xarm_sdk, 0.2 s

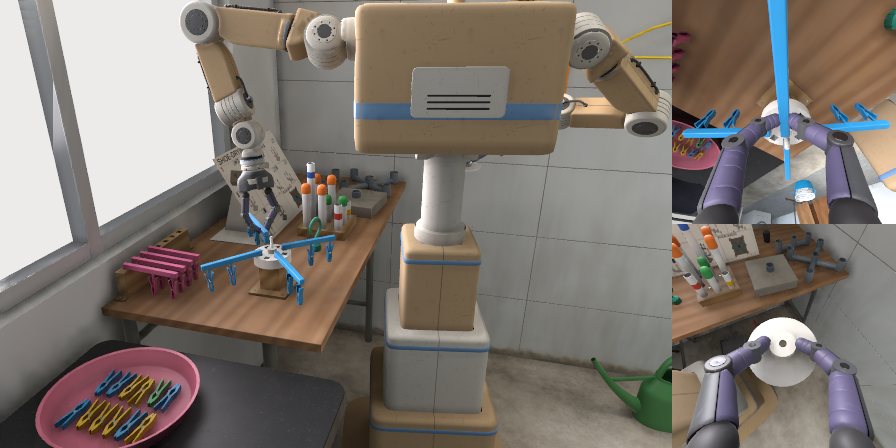R 338 -119 234, 49 58 -65, 76 -64 0, 27, tips 0 -23 146, 0 20 146. L -7 451 151, -13 -10 -99, 54 -84 2, 5, tips 0 11 145, 0 -10 146. Base. Camera -1175 173 648, 92 7 -38, 7 -100 -1
right.set_servo_cartesian([338.4, -118.9, 233.9, -179.8, -49.6, 49.7])
right.set_gripper_position(180)
right.move_thumb(0.0, -23.2, 146.2)
right.move_index(0.0, 20.1, 146.2)
left.set_servo_cartesian([-6.9, 450.9, 150.8, 179.0, 9.5, 32.7])
left.set_gripper_position(31)
left.move_thumb(0.0, 11.4, 144.8)
left.move_index(0.0, -9.8, 146.1)
base.move(0.0, 0.0, 0.0)

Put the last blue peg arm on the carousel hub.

right.set_servo_cartesian([338.5, -118.8, 233.9, -179.8, -49.7, 49.7])
right.set_gripper_position(78)
right.move_thumb(0.0, -16.5, 144.3)
right.move_index(0.0, 10.9, 143.2)
left.set_servo_cartesian([-5.4, 450.0, 148.5, 180.7, 10.9, 33.0])
left.set_gripper_position(0)
left.move_thumb(0.0, -20.9, 124.3)
left.move_index(0.0, 35.1, 110.1)
